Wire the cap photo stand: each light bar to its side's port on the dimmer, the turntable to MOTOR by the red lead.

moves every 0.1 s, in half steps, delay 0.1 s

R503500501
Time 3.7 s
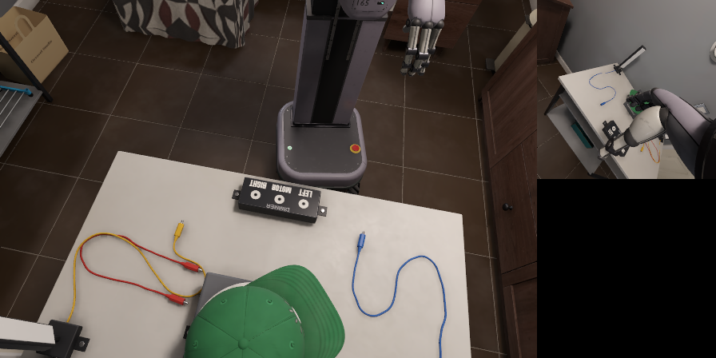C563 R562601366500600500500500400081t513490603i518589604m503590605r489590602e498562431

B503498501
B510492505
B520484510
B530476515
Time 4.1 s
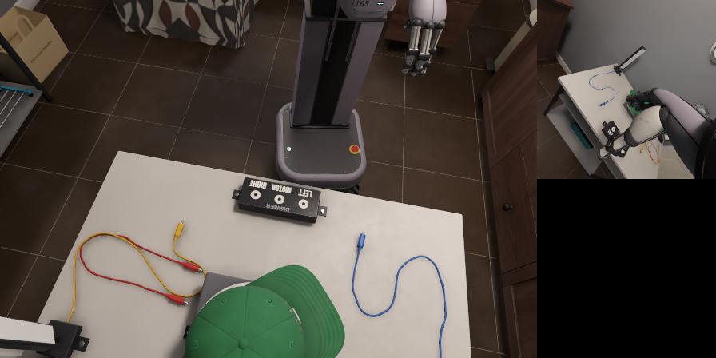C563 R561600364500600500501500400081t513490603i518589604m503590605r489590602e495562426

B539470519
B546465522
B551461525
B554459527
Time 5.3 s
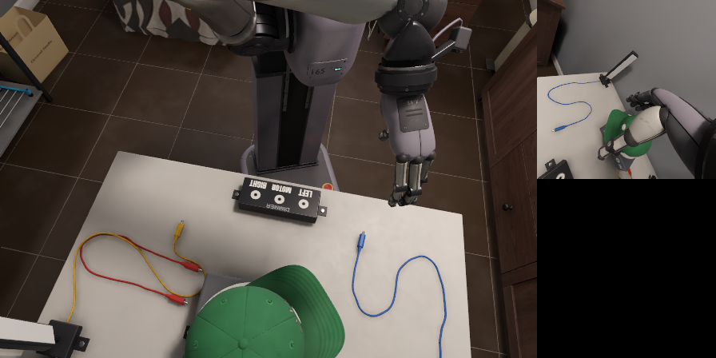C563 R545601308500600500519500402081t513490603i518589604m503590605r489590602e470561360

hold
hold
hold
hold
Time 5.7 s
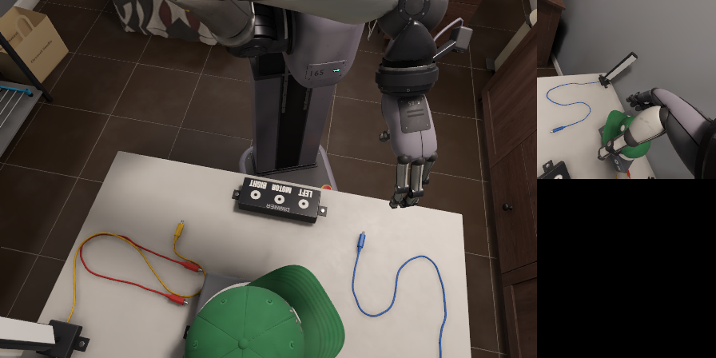C563 R545600309500600500519500402081t513490603i518589604m503590605r489590602e470562359

hold
hold
hold
hold
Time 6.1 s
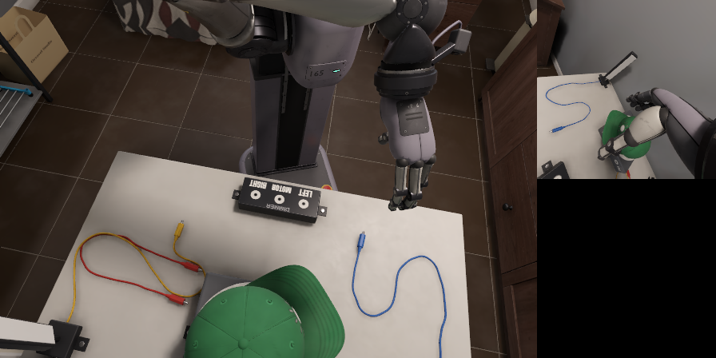C563 R545601308500600500519500402081t513490603i518589604m503590605r489590602e470562359

Ri499500500m500496500r500499500
Ri498500500m500476497r500485501
Ri496500500m501455480r501459492
Ri496500500m502455466r502447467
Rm501472462r502462457
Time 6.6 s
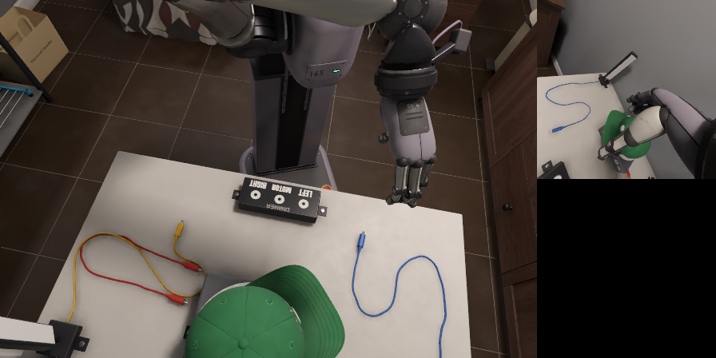C563 R545601308500600500519500402070t513490603i515589604m504554595r490561600e470562359

Rr502484466
hold
Rr500499494
R502502502t500503501i500497501m500500499r500500495
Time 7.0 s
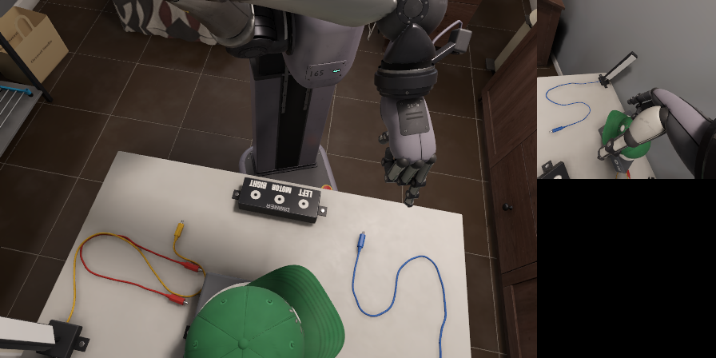C563 R545601308500600500519500402060t513489603i513588604m505537563r492533560e470562359

R502518500494500503500t500509500i500490497
R504540500485502506500t500511496i500488493r500501498
R506562497467502508500t500512492i500488488
R508578497450502506500t500512487i500490489
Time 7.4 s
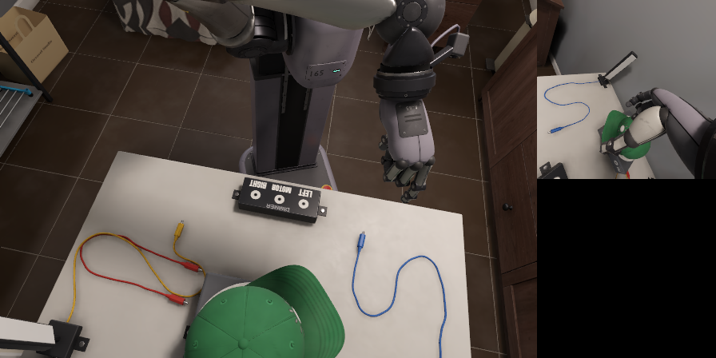C563 R545604308498600496518496402044t513500602i513575601m505537563r492534555e470561359

R508588497436496500500t500512490i500490493e506498497
R510596499429486492500t501511493i501490497e504512479
R512600499431474478500t501510497i501494499e491536457
R514604496440462467500t501505499i501495500e478560436
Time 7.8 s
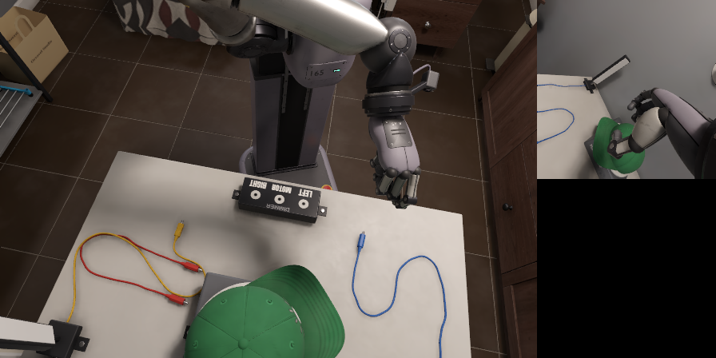C563 R546618306498593463521464409024t514514591i514563592m505537563r492534555e471562358

R516606496460450454500t500502500i500497500
R516606498479442446500
R514604498501438445500t500501500
R510600499518436451500i500498500
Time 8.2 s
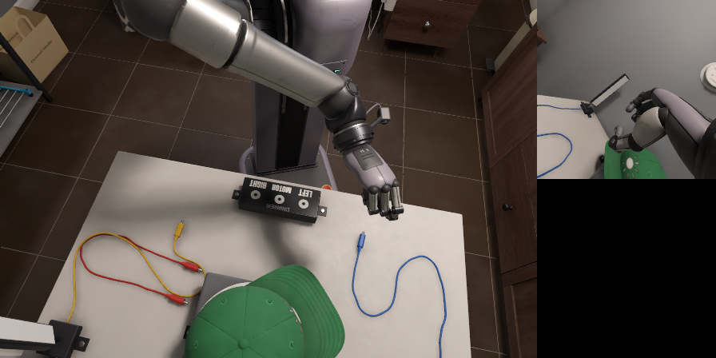C563 R549634304530580447530440426018t514518590i514559592m505537563r492534555e461578346

R508594497530434464500t500506498i501492497m500500498r500500499
R505592495536432478500t500501500i500498500m500500499r500499500
R503592494537430493500t500501500i500502500r500500501
R501592492537430510500t500499501m500500501r500500501
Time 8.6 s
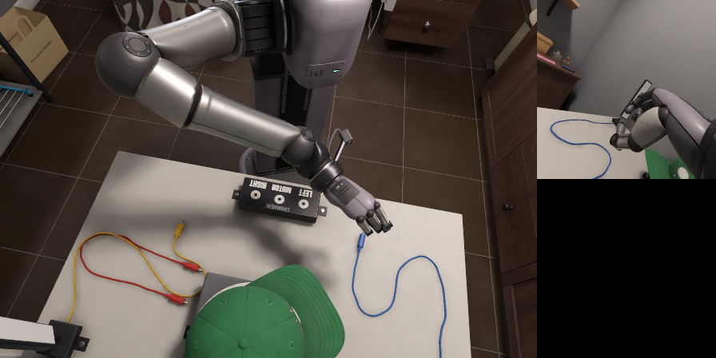C563 R552649305560576476544443430013t514521590i515555591m505536561r492534555e449598345

R497590492535432526500
R499586494531434539500
R502582498524440547500
R504578500519446554500
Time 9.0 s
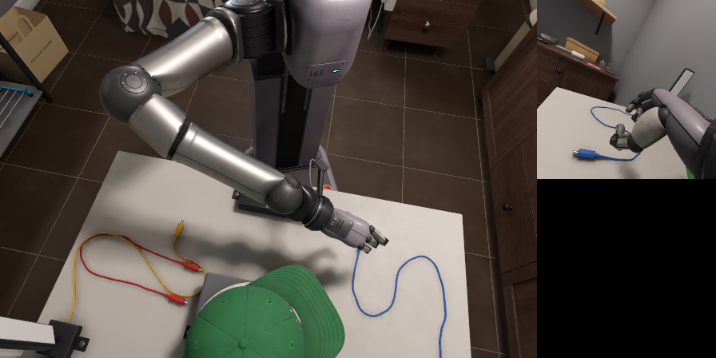C563 R551664305552584513573464443015t514520590i514559591m505536562r492534556e451606340

R504570500512454553500
R504564500508464551500
R502554500505474540500
R502544502501484528500
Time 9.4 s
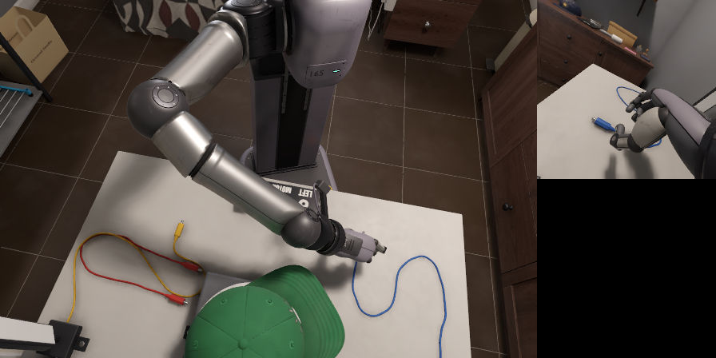C563 R551676305522593529592491461015t514520591i514559591m505536562r492534556e465603333

R502532502500490516500
R502522502
R502512502
hold
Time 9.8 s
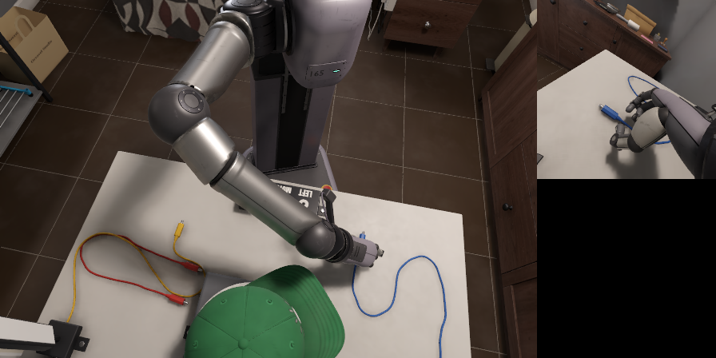C563 R550681305511595531594500467015t514520591i514559591m505536562r492534556e469603332

hold
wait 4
R502498504
hold
hold
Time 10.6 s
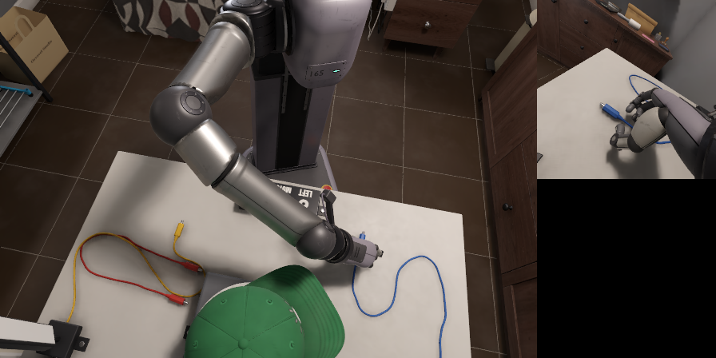C563 R551681305511595531594500467015t514520591i514559591m505536562r492534556e469603332

hold
R502498502
R506498501
R510498501
R512500501
R514504498
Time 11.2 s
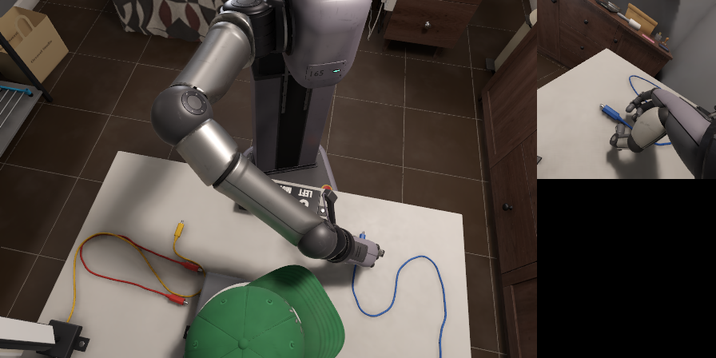C563 R552681305511595531594500467015t514520591i514559591m505536562r492534556e470603331

R512506499
R510508499
R508510501
R506512501
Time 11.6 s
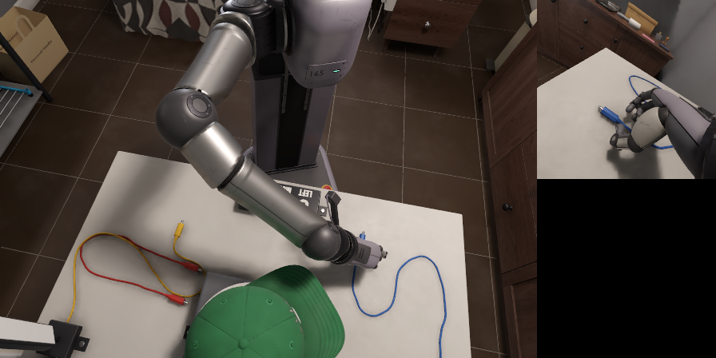C563 R553683305511595531594500467015t514520591i514559591m505536562r492534556e472604331

R506512501
R504512502
R502512502
R502512502
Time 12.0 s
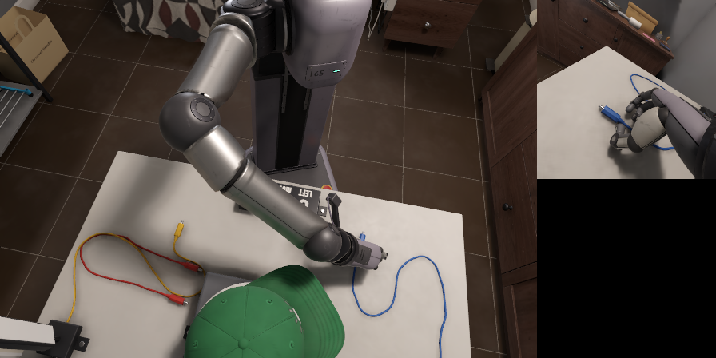C563 R554685305511595531594500467015t514520591i514559591m505536562r492534556e472606330

R500512500
R502510500
R502510500
R502510502
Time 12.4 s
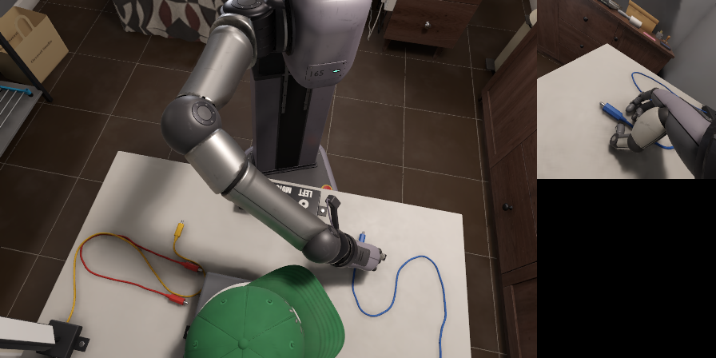C563 R554687305511595531594500467015t514520591i514559591m505536562r492534556e473607330

R500510502
R502498502
R502498502
Ri500500501
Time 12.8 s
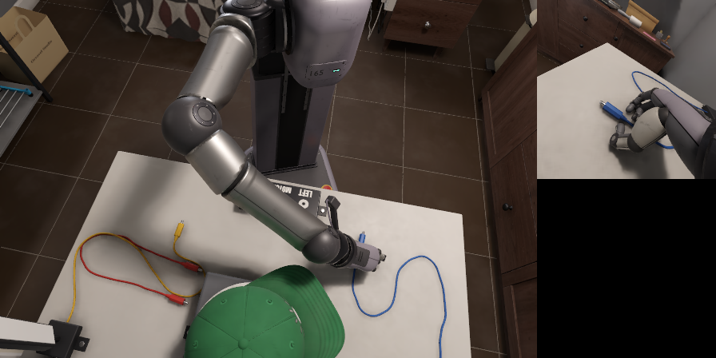C563 R554687304511595531594500467015t514520590i514559591m505536562r492534556e473607330

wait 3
R500500504t500501500i500499500
R498500504t500505500i500495500
R497500506
Ri500495500
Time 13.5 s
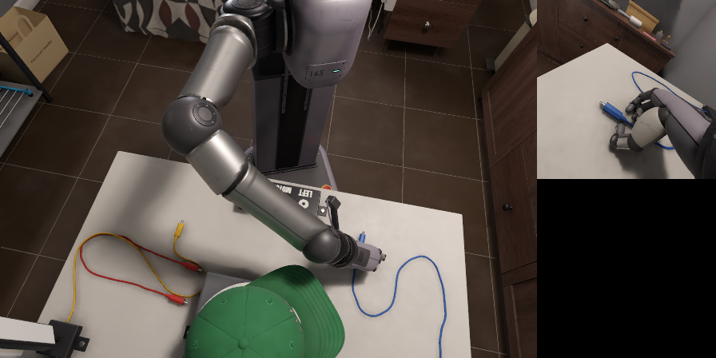C563 R554687305511595531594500467012t514522590i514556592m505536562r492534556e473607330

Ri501495500
Ri501495500
Rt501502500i501495500
Rt500503500i500495500
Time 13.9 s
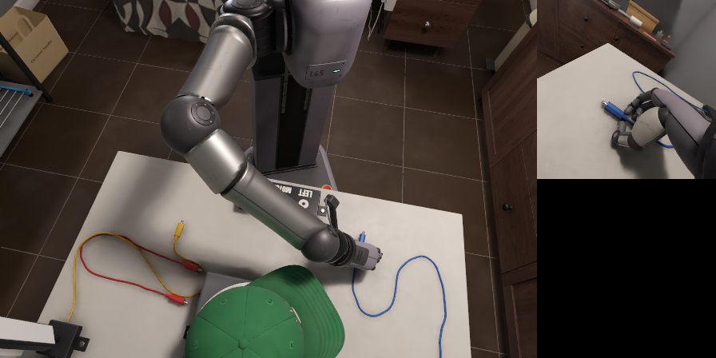C563 R553687305511595531594500467006t514525590i515550592m505536562r492534556e472607330

Rt500503500i500495500
Rt500503500i500495500
Rt500496500i499508499
Rt499490502i498515499
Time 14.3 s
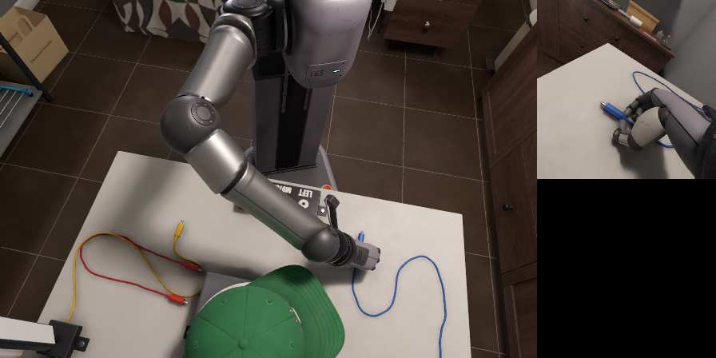C563 R553687305511595531594500467001t514528590i516546592m505536562r492534556e472607330

Rt499489501i498515499
Ri499507500
R500498502t500494499i500501500
R498486502i500498500
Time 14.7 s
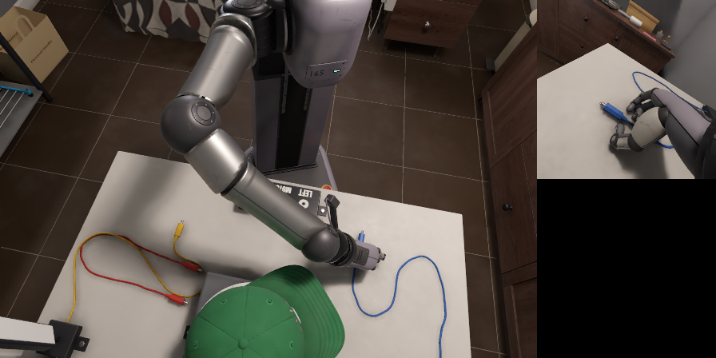C563 R553687305511595531594500467017t514519591i514560591m505536562r492534556e472607330

R494474503t500498500
R493468505t500502500
R491470505t500504500
R493480505
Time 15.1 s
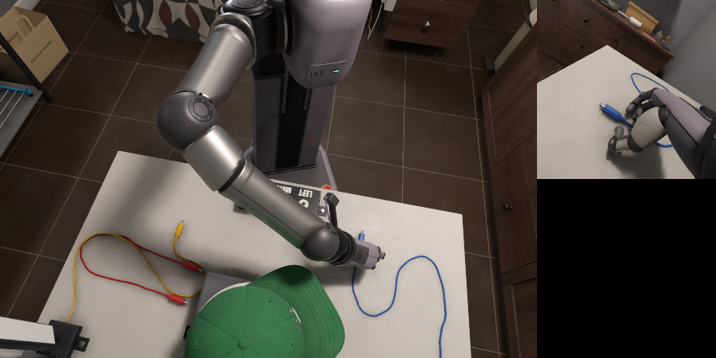C563 R552684305511595531594500467018t514517590i514559591m505536562r492534556e471604331

R494486503t500502500
hold
hold
hold
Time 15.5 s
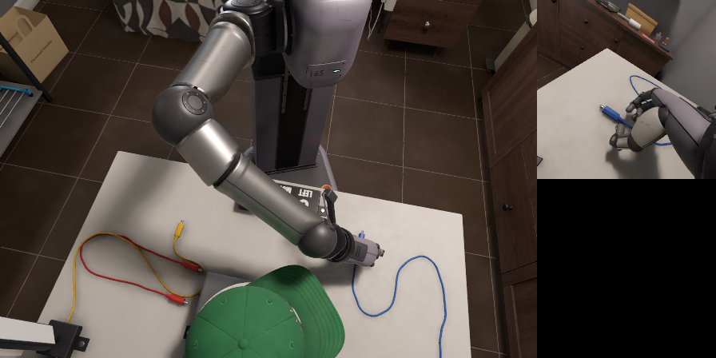C563 R551682306511595531594500467015t514520590i514559591m505536562r492534556e470603331

hold
R508504499500498500500
R512510499500496500500
R514520498500494500500
R512526499500494500500
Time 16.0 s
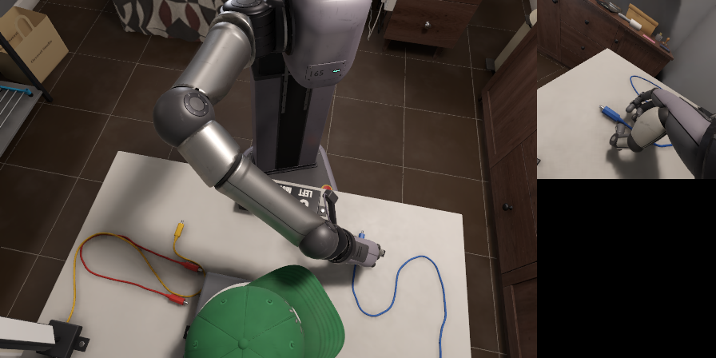C563 R552683305510595531595500469015t514520590i514559591m505536562r492534556e471604331

R508524499
R504518500
R502512500
hold
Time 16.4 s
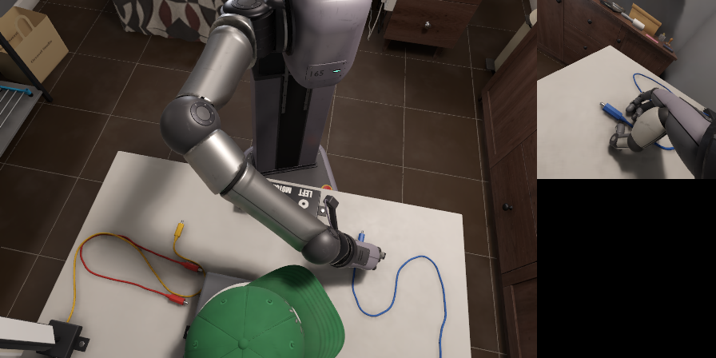C563 R553686305510594531595500470015t514520590i514559591m505536562r492534556e472607330

hold
hold
R500500502
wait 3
Rt500503500i500496500
Rt500504500
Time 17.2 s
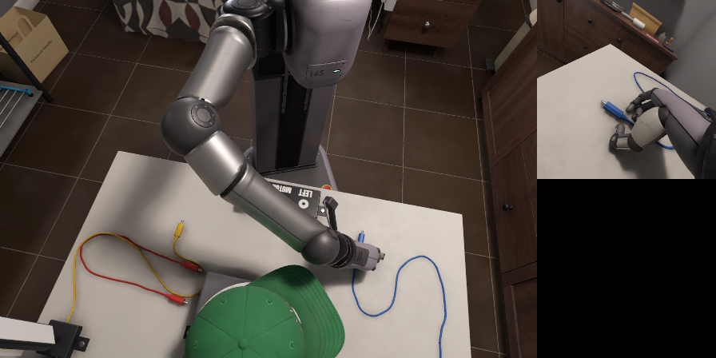C563 R553687305510595531595500470015t514520590i514559591m505536562r492534556e472608330

R502498502i500495500
Rt500503500i500495500
Ri500495500
Rt500502500i500495500
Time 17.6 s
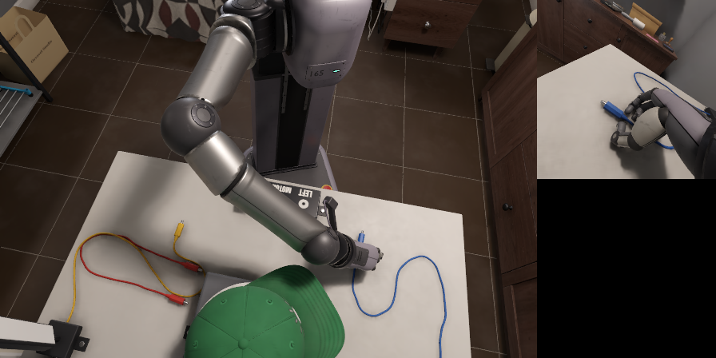C563 R553687305510595531595500470008t514524590i515553592m505536562r492534556e472608330

Rt500502500i500495500
Rt500503500i500495500
Rt500503500i501495500
Rt500503500i501495500
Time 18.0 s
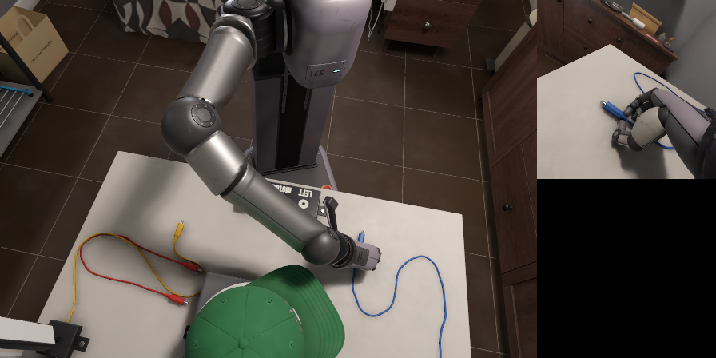C563 R553687305510595531595500470003t514527590i515548592m505536562r492534556e472608330

Rt500503500i501495499
Rt500500499i500499499
Rt501503498i501496497m500500499r500500499
Rt501508496i501492495m500500497r500500497
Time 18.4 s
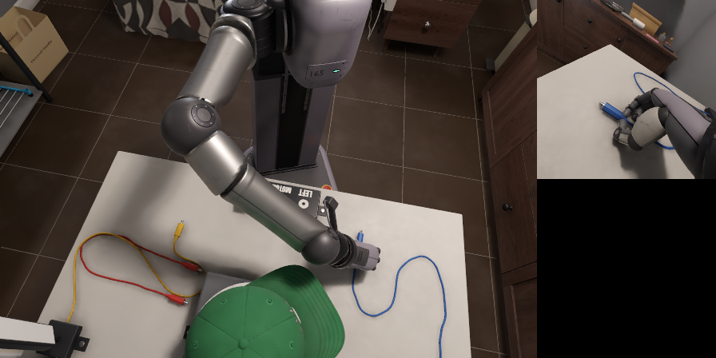C563 R553687305510595531595500470000t514528590i516545592m505536562r492534556e472608330

Rt502511495i502490494
Rt501510496m500500497
Rm500500497r500500498
Rr500500498
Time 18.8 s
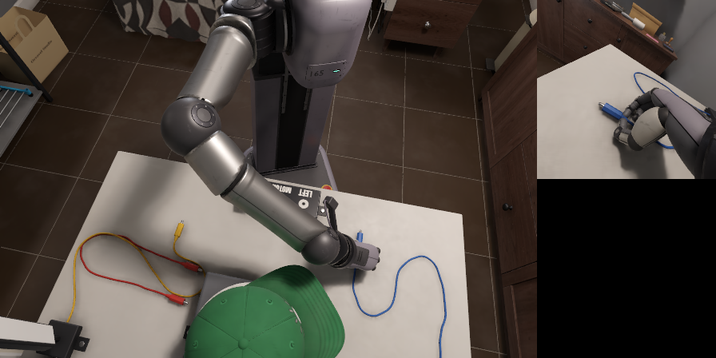C563 R553687305510595531595500470000t515530590i516544591m505536559r492534553e472608330

Rm500500497r500500498
Rr500500498
hold
R500490502m500500498r500500498
R500476504502502502500
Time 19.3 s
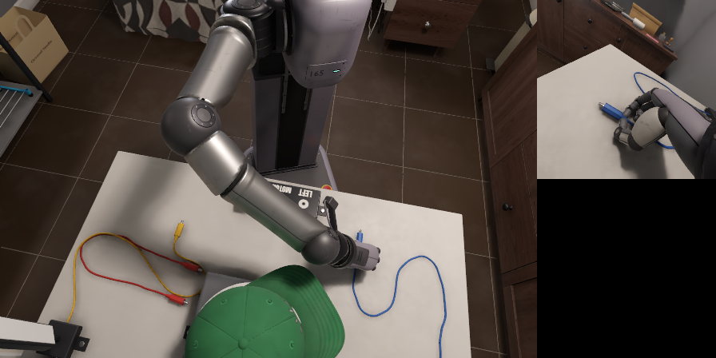C563 R553687305510595531595500470000t515530590i516544591m505536555r492534550e472608330

R499462506510510501500
R497454510522522501500m500501499r500501498
R495452513536534502500
R494452515547544502500
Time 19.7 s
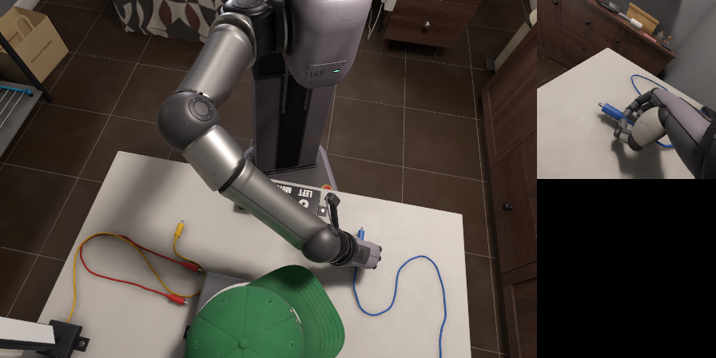C563 R553682306512592537593502464000t514530590i516544591m505537553r492534548e471603331

R494456519555550503500
R492458519559554505500r500501500
R492462521563554506500
R490464521563552506500
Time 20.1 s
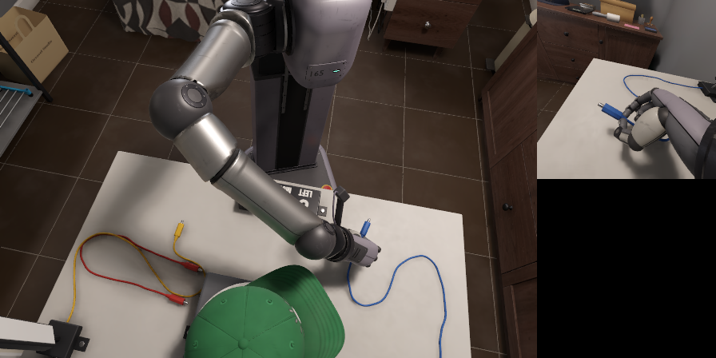C563 R552674309523579557581517443000t514530590i516544591m505537553r492535547e469599333

R491468523563552506500
R491468523563550508500
R489472526566550510500
R489472524566548510500
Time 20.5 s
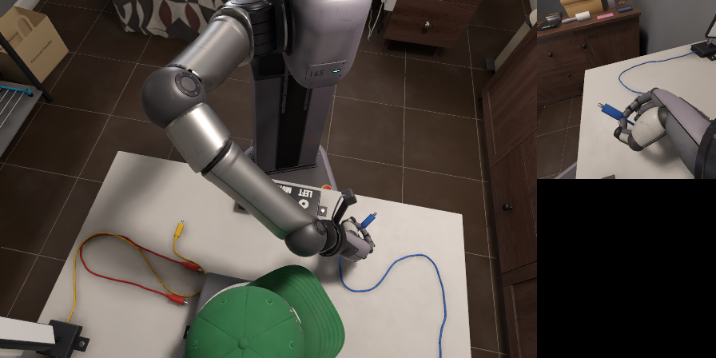C563 R551669313539557572562542433000t514530590i516544591m505537553r492536547e467595335

R489474524566548510500
R489476526566546512500
R489476526566546514500e485484512
R489478526568544514500e486482514
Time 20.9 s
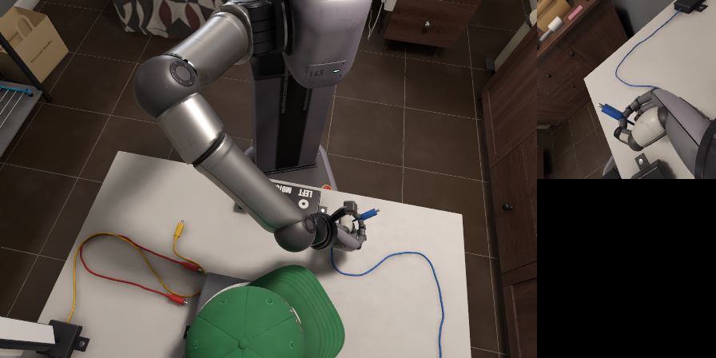C563 R549664317557532576542568440000t514530590i516544591m505537553r492536547e465592337

R489476526568544514500e486484514
R487478526568542516500
R487478526568542516500
R487478526569540518500
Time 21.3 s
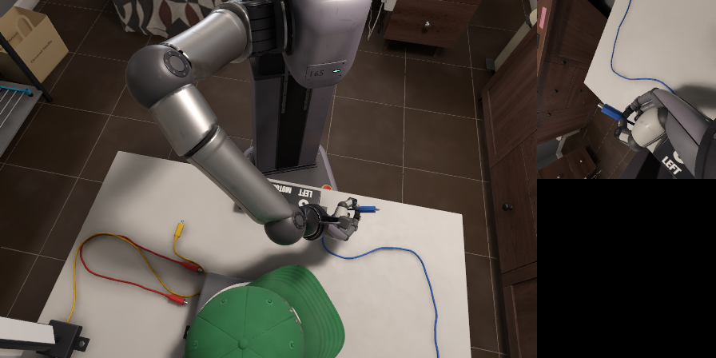C563 R548660320573510568524589462000t514530590i516544591m505537553r492536547e463589339

R485478526569540518500
R485478526569538520500
R483480528569538520500
R483480526571536520500
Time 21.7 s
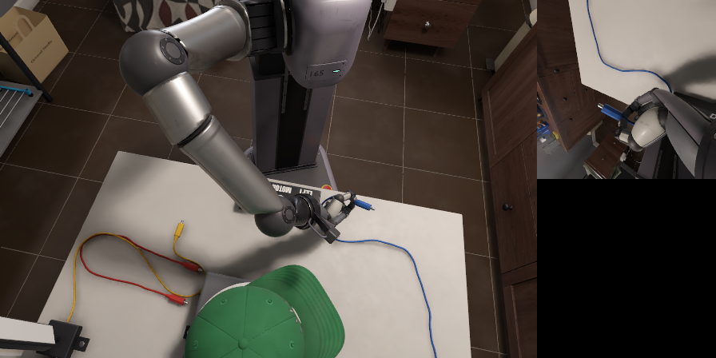C563 R546656324586495551510599494000t514530590i516544591m505537553r492536547e462585341

R483480526571536522500
R481480524571536522500
R479480523571536522500
R477482523569534522500
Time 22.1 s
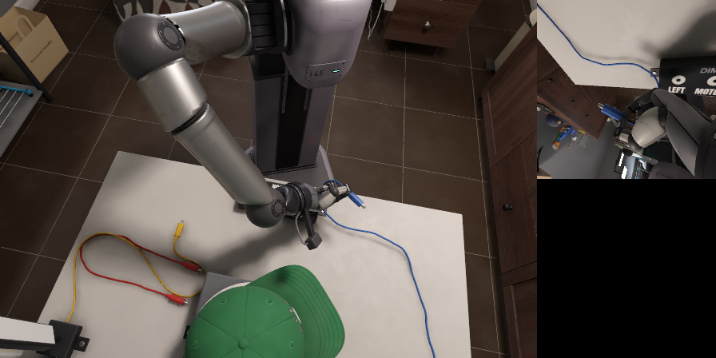C563 R543653327595489529501595532000t514530590i516544591m505537553r492536547e462581344

R474482519569534522500
R472484517571534522500
R471488514571534522500
R469492510571534522500e492486517
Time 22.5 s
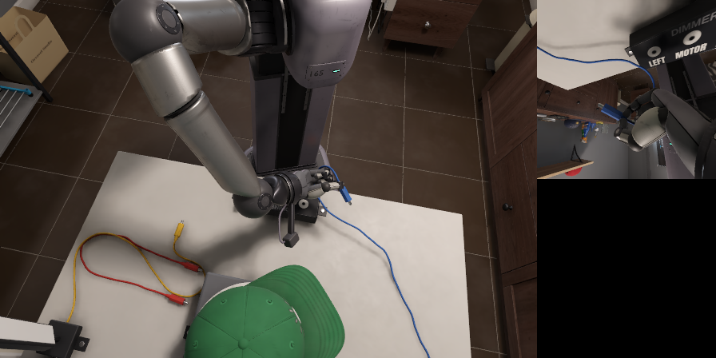C563 R539650329600493507501576565000t514530590i516544591m505537553r492536547e461577348

R467498508571534520500e492490513
R466502504573534519500
R468508500573534517500
R471516497575532517500
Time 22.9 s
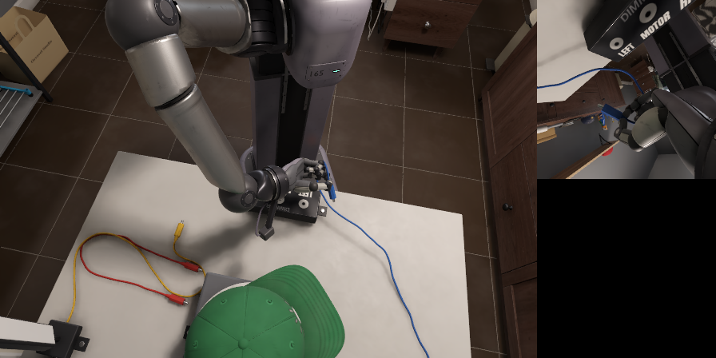C563 R533651329599505487509546588000t514530590i516544591m505537553r492536547e461575349

R475522495572530515500
R477528495572528513500
R481530494566524512500
R487532495559520509500
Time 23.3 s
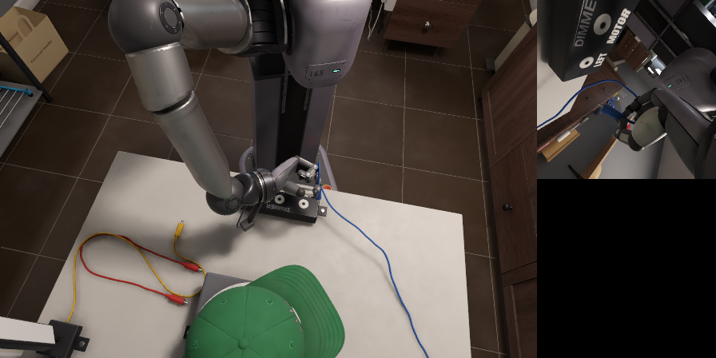C563 R529655328595520476523509597000t514530590i516544591m505537553r492536547e462578347

R492532497547514506500
R496532498531510504500
R498530500
R500524500506502501500
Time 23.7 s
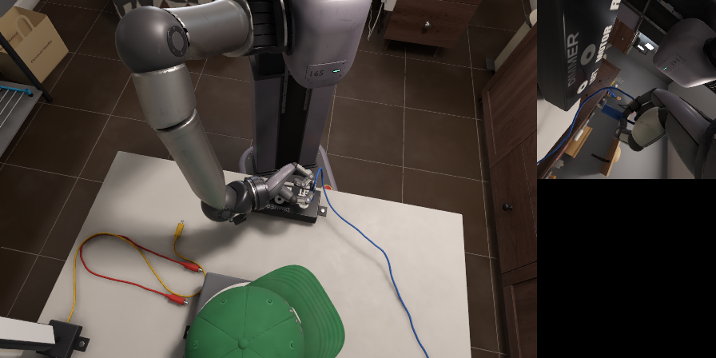C563 R527660327592530475530486594000t514530590i516543591m505537553r492536547e463582343

R500516502
hold
R500502502
hold
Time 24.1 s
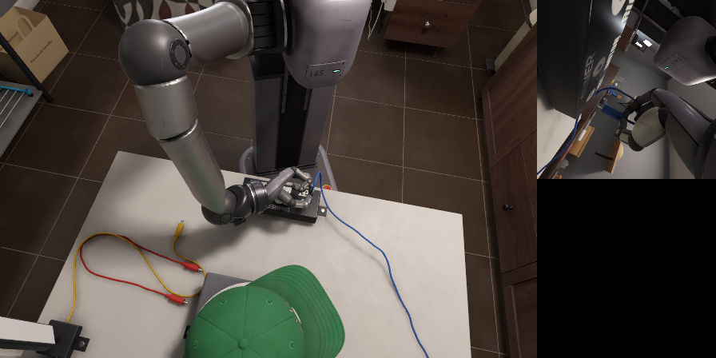C563 R527663327592530475531484594000t514530590i516543591m505537553r492536547e463584342

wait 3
R502498500
hold
hold
R495502505498500504500
R489506507499500506500
R489508509497500508500
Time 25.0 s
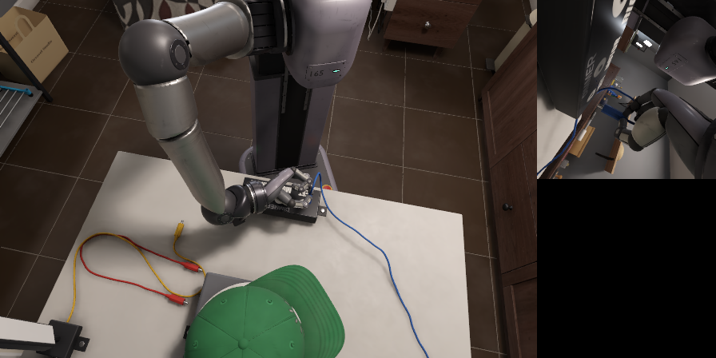C563 R526663328591532475531485594000t514530590i516543591m505537553r492536547e463583342

R493510507
R497510504
R498510502
R500510502
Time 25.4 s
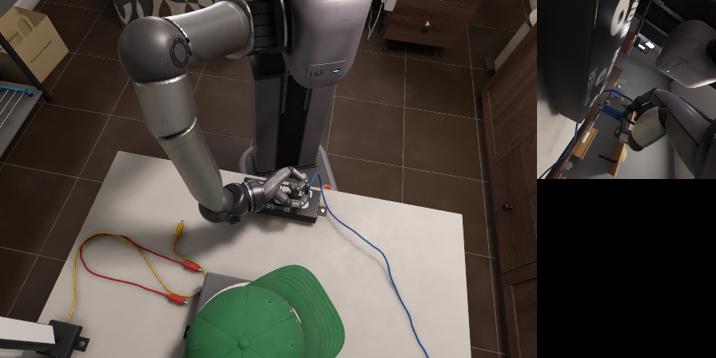C563 R525665328591533474531487594000t514530590i516543591m505537553r492536547e463583342

R500508502
R502508502
R502508502
R502510502
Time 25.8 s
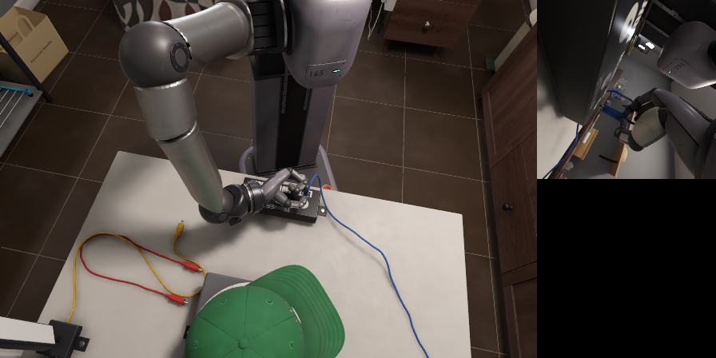C563 R525666328591534474531487594000t514530590i516543591m505537553r492536547e463584341

R502510502
hold
hold
hold
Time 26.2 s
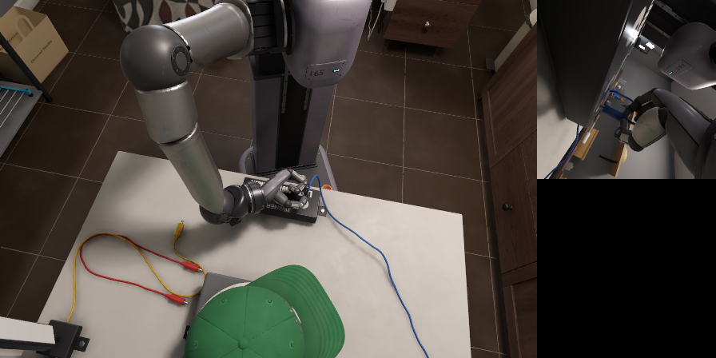C563 R525667329591533474531487594000t514530590i516544591m505537553r492536547e463585341

R500508498
R500512498
R500516500
R500518500
R500520500
